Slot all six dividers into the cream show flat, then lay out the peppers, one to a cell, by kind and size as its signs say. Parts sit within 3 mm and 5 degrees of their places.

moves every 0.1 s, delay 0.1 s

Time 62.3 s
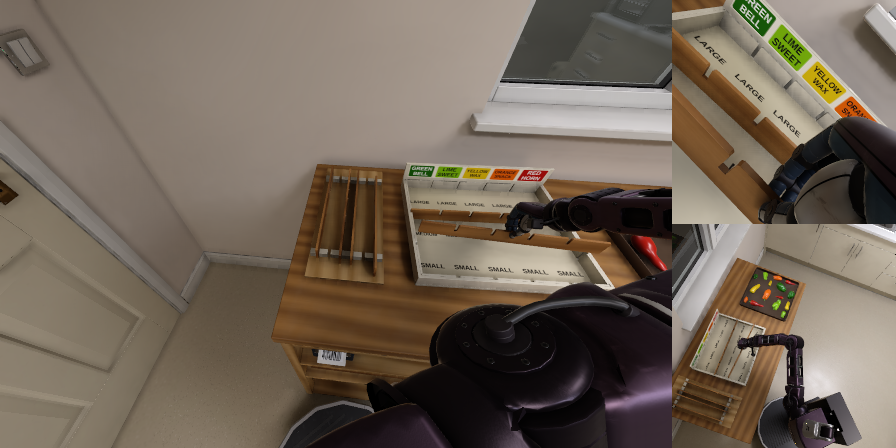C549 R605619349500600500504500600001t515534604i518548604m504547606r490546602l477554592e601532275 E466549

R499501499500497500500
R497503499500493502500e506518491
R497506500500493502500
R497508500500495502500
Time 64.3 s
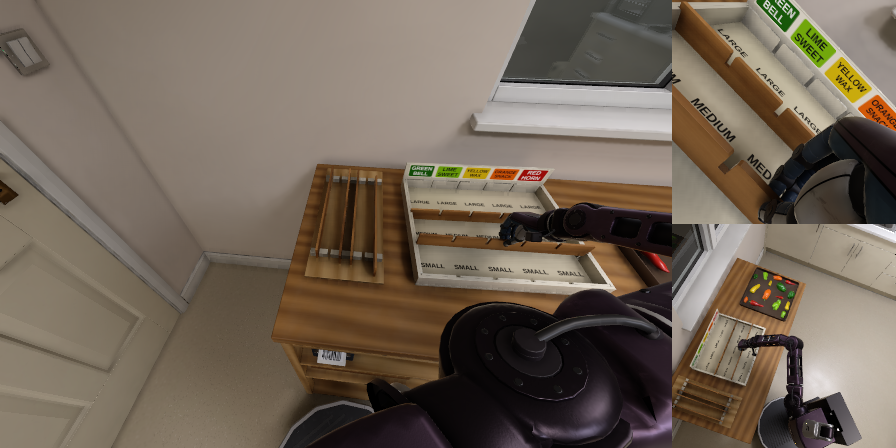C549 R605627349497600500495500600001t515534604i518548604m504547606r490546602l477554592e604543273 E466549

R498506499
R498506500500500499500
R497505500500500498500
R497505500
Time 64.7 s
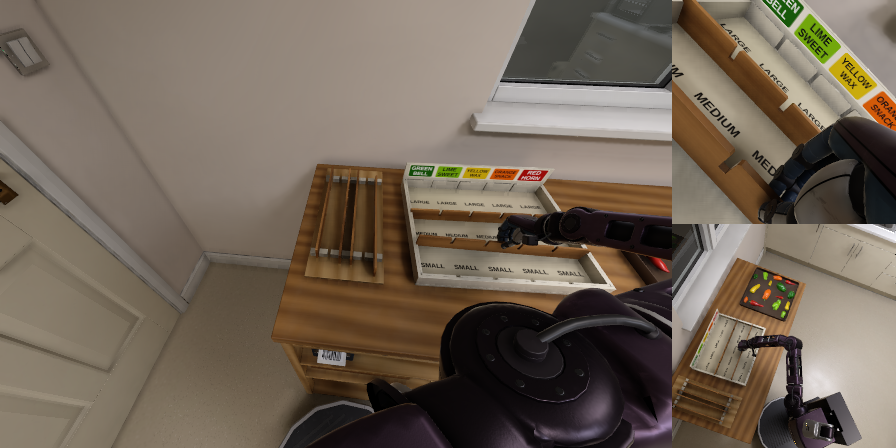C549 R605630349499600500495500600001t515534604i518548604m504547606r490546602l477554592e603543275 E466549

R497505500500500498500
R497505500
R497505500499500498500
R497504500
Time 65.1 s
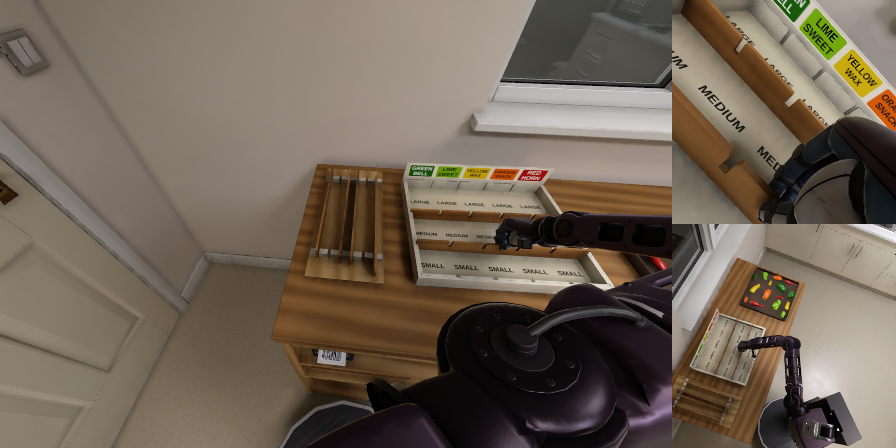C549 R605633349501600499495501600001t515534604i518548604m504547606r490546602l477554592e602542279 E466549

hold
hold
Rt500509497i500494498m500500499r500501500
R498499500t500502500i500499500m500500499
R498490500t500498500i500501500m500501500r500502500l500502500
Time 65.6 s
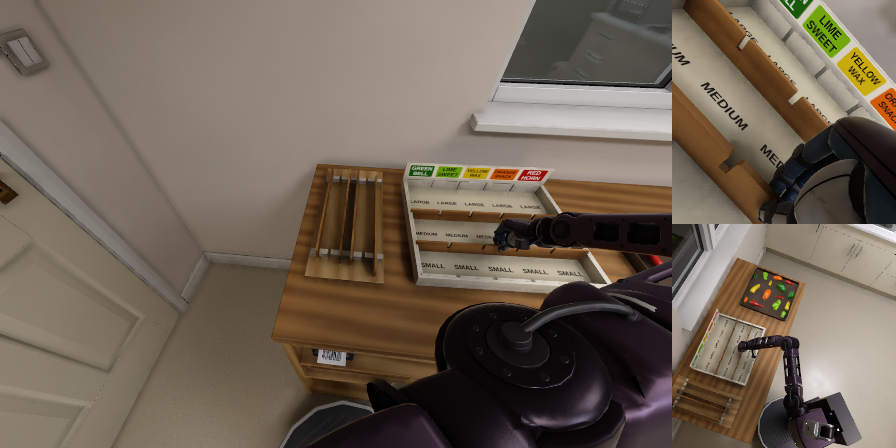C549 R605633349501600499495501600002t515534605i518548605m504548606r490547602l477554592e602542280 E466549

R497480501500499500500t500496500i500503500m500503500r500503500l500504500
R491473503500496500500i500503499r500503500l500502500
R481473506500491501500i500502500m500503500l500499500
R463480512500482502500t499497500i500500501m500502500r500502500l500497500
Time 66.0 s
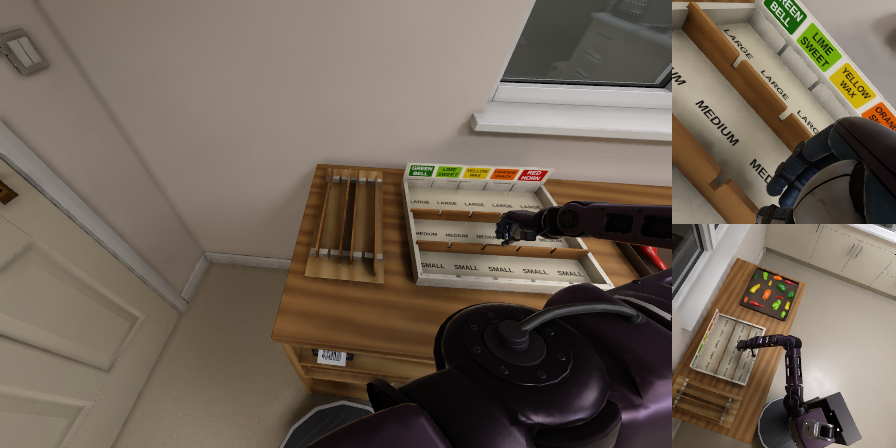C549 R603625350501600499491501600008t515530605i518551604m504550606r490550602l477556592e602539277 E466549

R447489518500474503500
R438496522499469503500t498498500
R434499524499466503500r499501501
R433499525499465503500
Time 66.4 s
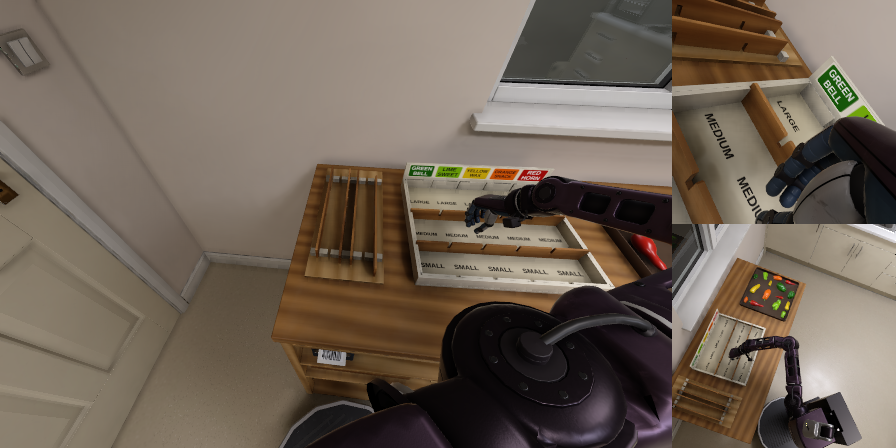C549 R582621357498600498456501590011t513527605i518551605m504552606r490551602l477554592e603545279 E466549

R432499524498465503500
R433499523498466502500
R434500523498467502500
R433500524498466502500
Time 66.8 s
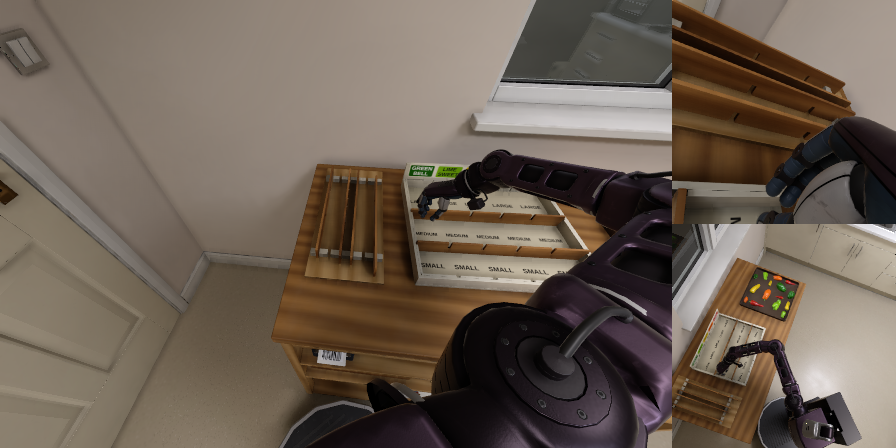C549 R555621367496600494418501558011t513527605i518551605m504552606r489552603l477554592e596552296 E466549

R436501523498467502500
R444505519498472501500
R456510514498478500500
R475515507499487500500
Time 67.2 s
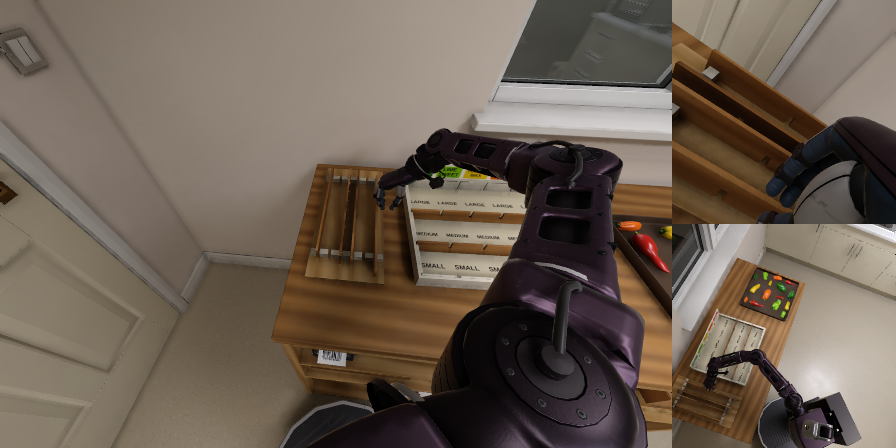C549 R531623375498599489402500518011t513527605i518551605m504552606r489552603l477554592e577556318 E466549

R490516502
R499511499
hold
hold
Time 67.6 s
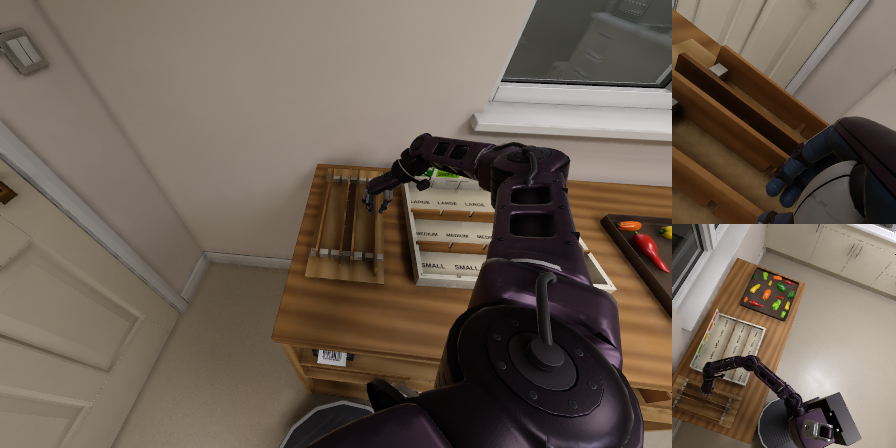C549 R527628377499599488401500511011t513527605i518551605m504552606r489552603l477554592e568560324 E466549

hold
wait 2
R501499498
hold
R501499498
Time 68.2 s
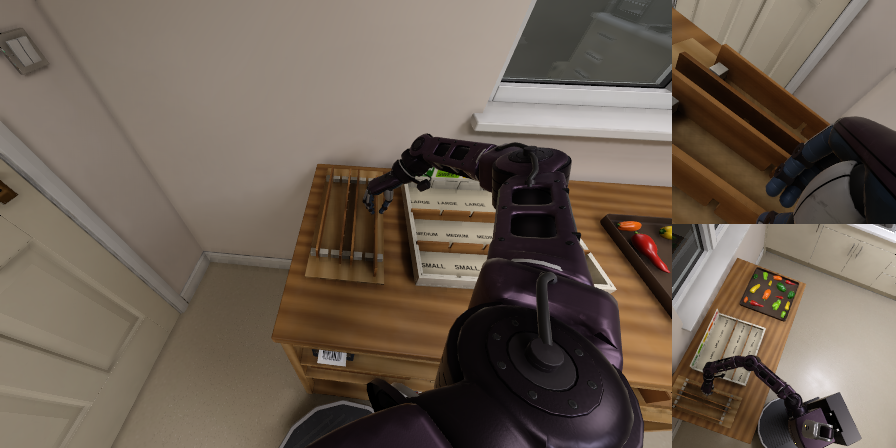C549 R527628377499599488401500511011t513527605i518551605m504552606r489552603l477554592e568560323 E466549

hold
hold
hold
R499505499
R499510499
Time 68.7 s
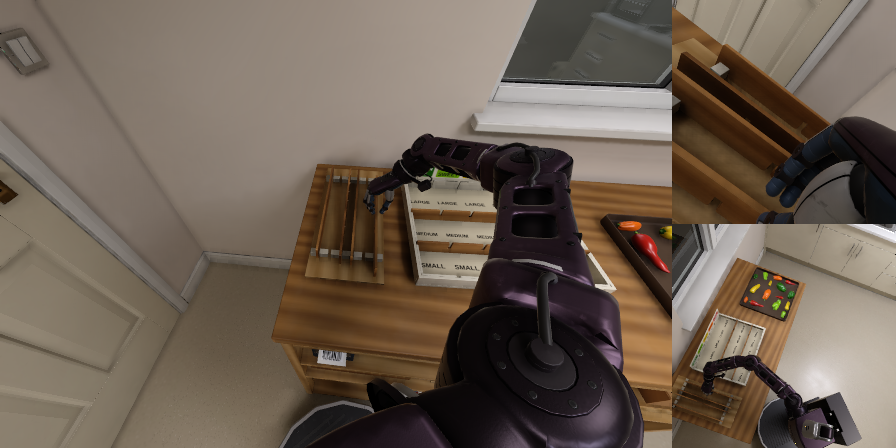C549 R528629377499599488401500511011t513527605i518551605m504552606r489552603l477554592e568560323 E466549

R499512499
R500511499
R499507499
hold
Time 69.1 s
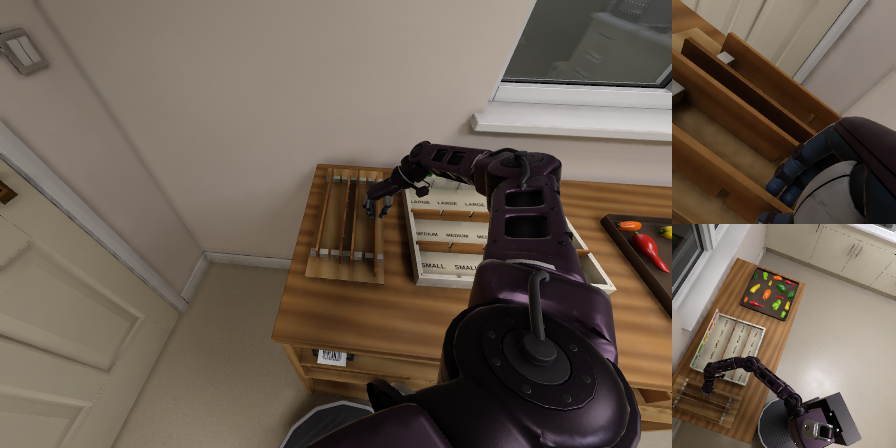C549 R528633377499599488401500511011t513527605i518551605m504552606r489552603l477554592e567562324 E466549

hold
hold
Rt502512498i499491497m499495500r500496500
hold
Rt501510498i500492497
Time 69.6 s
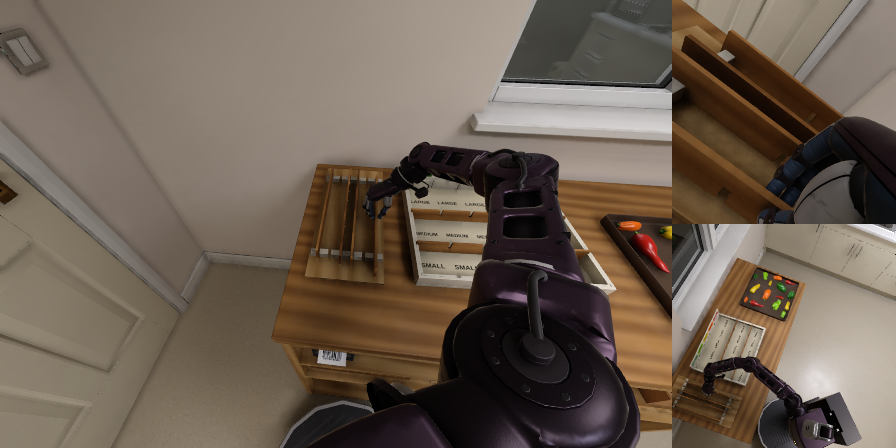C549 R527633377499599488401500511004t513532604i518547604m503550606r489550603l477554592e567562324 E466549

Rt501513495i500492496m500498499
Rt502516494m501497499
Ri499492497m501496498
Rm501495497r501500499
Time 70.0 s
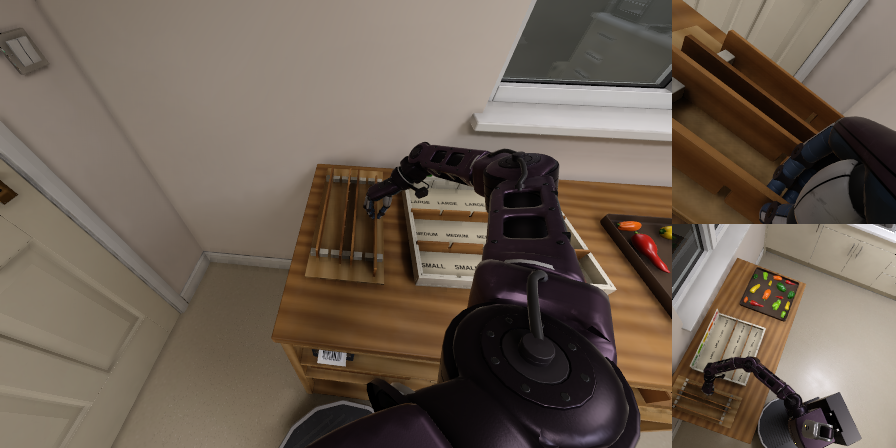C549 R527633377499599488401500511001t514534604i518547604m503548606r489549603l477554592e567562324 E466549

Rm500494497
Ri499490496m500493496
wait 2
R500490499500499500500e500492501
R500480499500498500500e503489500
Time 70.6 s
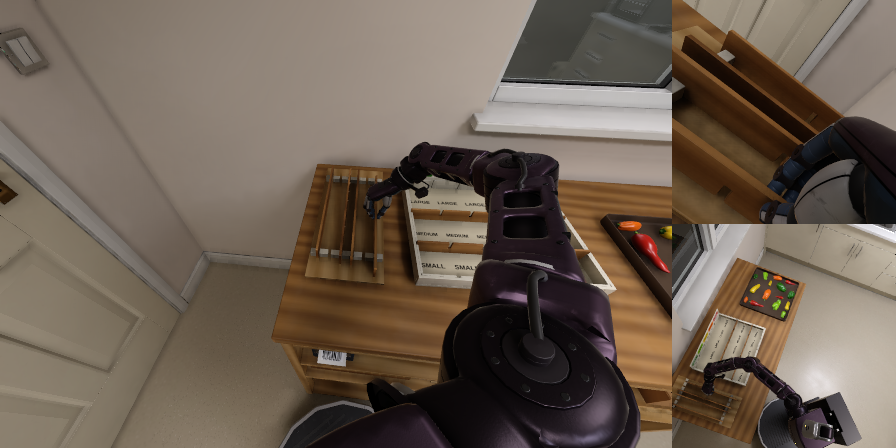C549 R527633377499599488401500511001t514534604i518547604m503548605r490549602l477554592e567562324 E466549

R500467499500498500500e508484496
R501459498500498500500
R507461496500504500500
R515472493500512500500
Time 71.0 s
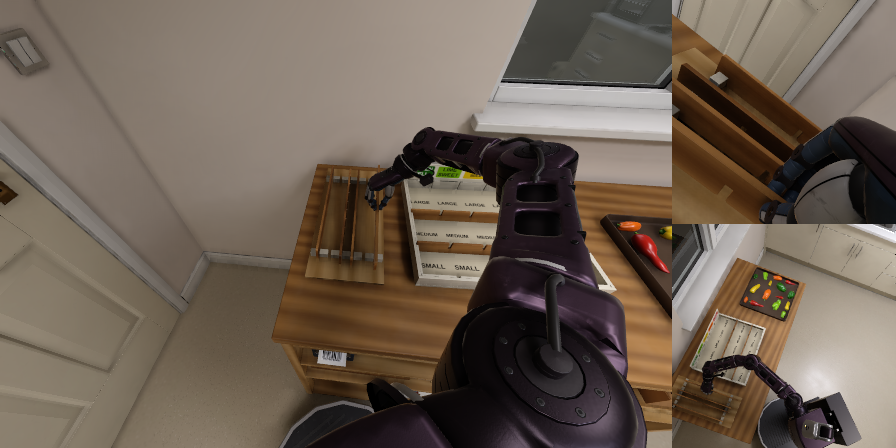C549 R528622377499599488400500508001t514534604i518547604m503547605r490549602l477554592e570557323 E466549

R525484489500521500500
R532492486500528500500
R536496484500532500500
R536498484500532500500
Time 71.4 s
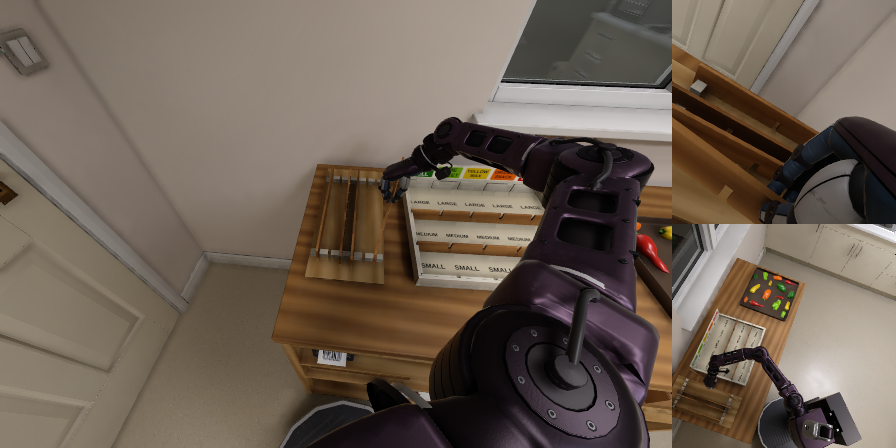C549 R537614373496599489406500534001t514534604i518547604m503547605r490549602l477554592e583553313 E466549

R535499484500532500500
R535500485500532500500
R536500485500533500500e521498460
R536499485500533500500e518498463
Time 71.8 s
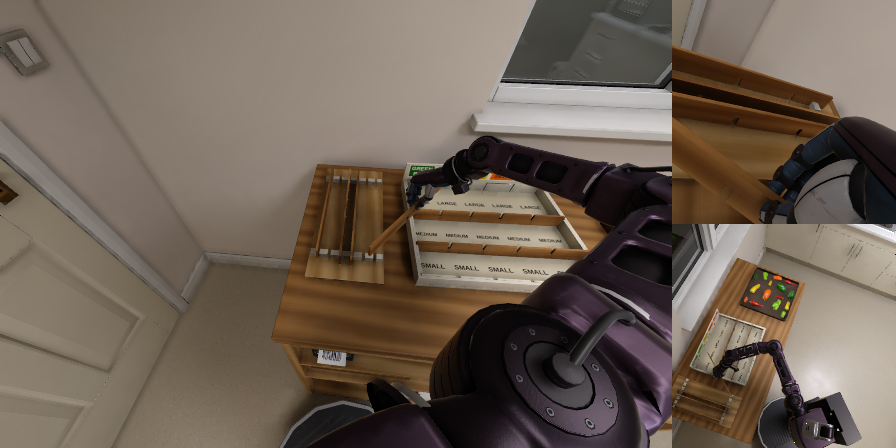C549 R551614367492599492430500572001t514534604i518547604m503547605r490549602l477554592e596552296 E466549

R535499485500533501500e515495466
R535499486500533500500
R536500488500532500500
R537500490500532500500
